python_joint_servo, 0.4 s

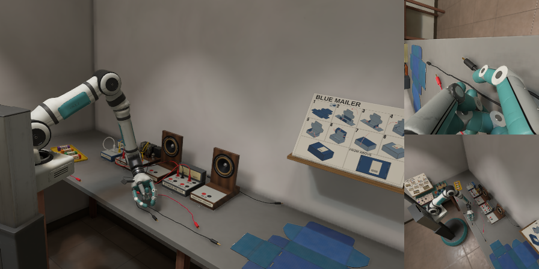R joints 26 53 111 -69 60 19, 338 -363 46, -51 -65 -57, 75 0 -66, 27, tips 0 24 110, 16 -5 146, -16 -19 81, -10 13 146, -16 -5 147. Torso joints 704. Base. Camera -771 -934 787, 91 29 -30, 33 -94 9
arm.servo_j([0.462, 0.934, 1.940, -1.203, 1.040, 0.326])
arm.gripper.move(0.027)
arm.move_thumb(0.000, 0.024, 0.110)
arm.move_index(0.016, -0.005, 0.146)
arm.move_middle(-0.016, -0.019, 0.081)
arm.move_ring(-0.010, 0.013, 0.146)
arm.move_little(-0.016, -0.005, 0.147)
torso.move(0.704)
base.move(0.000, 0.000, 0.000)

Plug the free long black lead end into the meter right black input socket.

arm.servo_j([0.545, 1.000, 1.916, -1.304, 1.008, 0.365])
arm.gripper.move(0.028)
arm.move_thumb(0.000, 0.028, 0.100)
arm.move_middle(-0.012, -0.017, 0.093)
arm.move_ring(-0.011, 0.013, 0.146)
arm.move_little(-0.015, -0.005, 0.147)
